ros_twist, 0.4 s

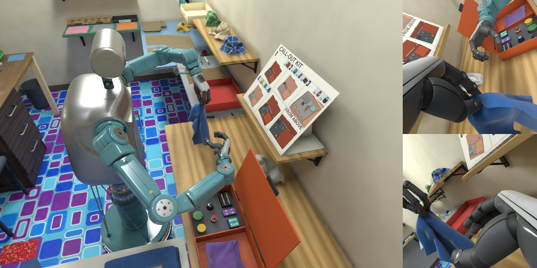R 472 -137 240, -46 88 -10, 89 46 0, 39, tips 15 20 124, 21 74 125, 4 74 125. L 472 48 308, 3 -3 -100, -47 88 -4, 0, tips 18 -45 122, 26 -57 125, 5 -52 123. Base. Camera 234 -949 1012, 17 73 -66, 97 -23 0

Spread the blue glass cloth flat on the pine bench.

right_twist: {linear: {x: 0.000, y: 0.000, z: 0.000}, angular: {x: 0.00, y: 0.00, z: 0.00}}
right_gripper: {position: 0.039}
right_thumb: {thumb_x: 0.000, thumb_y: 0.000, thumb_z: 0.000}
right_index: {index_x: 0.000, index_y: 0.000, index_z: 0.000}
right_middle: {middle_x: 0.000, middle_y: 0.000, middle_z: 0.000}
left_twist: {linear: {x: -0.070, y: -0.007, z: 0.142}, angular: {x: 0.04, y: 0.02, z: -0.21}}
left_gripper: {position: 0.000}
left_thumb: {thumb_x: -0.002, thumb_y: -0.003, thumb_z: -0.002}
left_index: {index_x: 0.000, index_y: 0.000, index_z: 0.000}
left_middle: {middle_x: 0.000, middle_y: 0.000, middle_z: 0.000}
cmd_vel: {linear: {x: 0.000, y: 0.000}, angular: {z: 0.000}}
